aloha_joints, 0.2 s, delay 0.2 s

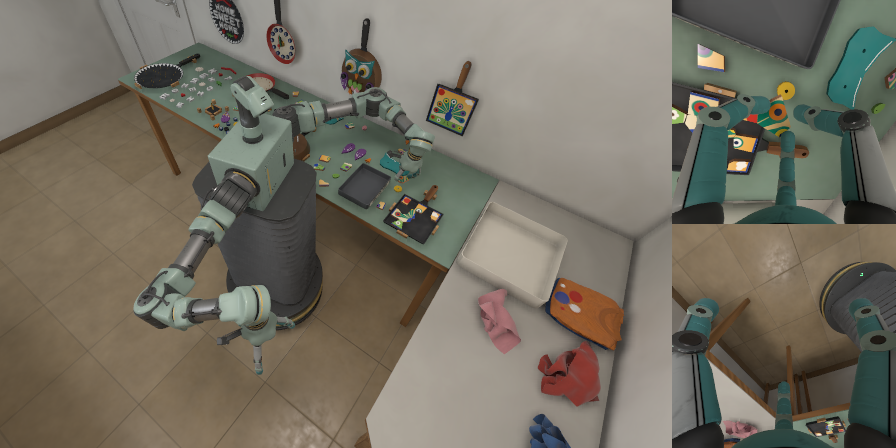R joints 149 93 -123 107 -148 153 25, 312 -539 204, 0 0 -100, -31 95 0, 142, tips 0 -82 147, 71 41 147, -71 41 147. L joints 98 41 -97 83 -133 128 122, 531 319 125, -14 20 -97, -57 79 24, 35, tips 0 20 143, 27 -10 146, -26 -9 146. Torso joints 320. Base. Camera 551 -760 1128, -16 58 -80, 94 33 5
[1.704, 0.723, -1.695, 1.457, -2.324, 2.229, 2.121, 0.25, 0.000, 0.020, 0.143, 0.027, -0.010, 0.146, -0.026, -0.009, 0.146, 2.593, 1.617, -2.151, 1.875, -2.588, 2.665, 0.429, 1.00, 0.000, -0.082, 0.147, 0.071, 0.041, 0.147, -0.071, 0.041, 0.147, 0.320, 0.000, 0.000, 0.000]

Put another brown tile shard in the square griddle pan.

[1.583, 0.454, -1.646, 1.131, -2.339, 2.215, 2.321, 0.14, 0.000, 0.021, 0.143, 0.012, -0.007, 0.141, -0.012, -0.007, 0.141, 2.594, 1.617, -2.149, 1.879, -2.590, 2.670, 0.429, 1.00, 0.000, -0.082, 0.147, 0.071, 0.041, 0.147, -0.071, 0.041, 0.147, 0.320, 0.000, 0.000, 0.000]
